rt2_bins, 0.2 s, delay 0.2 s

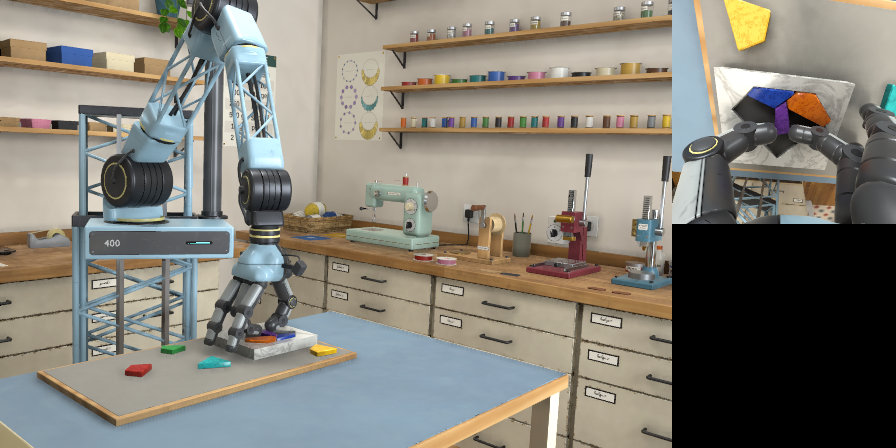R 570 235 899, 1 0 -100, 54 -84 0, 13, tips 0 -21 158, 30 104 171, 0 16 161, -30 105 171. Camera 1848 -9 1254, -95 29 -11, 28 96 4

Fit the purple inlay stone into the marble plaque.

0 128 128 128 128 128 128 225 128 127 128 128 131 126 128 130 128 128 131 126
